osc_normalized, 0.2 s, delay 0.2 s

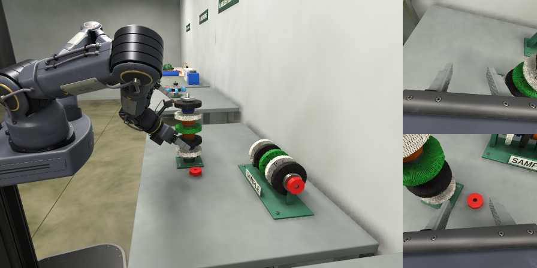R 473 -110 136, 71 19 -67, 26 -97 0, 67. L 506 199 266, 76 -1 -65, -1 -100 0, 59. Base. Camera 247 -937 467, 33 89 -32, 94 -35 0

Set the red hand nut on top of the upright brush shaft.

[0.127, 0.026, -0.131, 0.010, -0.008, 0.045, -0.22, 0.000, 0.000, 0.000, 0.000, 0.000, 0.000, -0.06, 0.000, 0.000, 0.000]
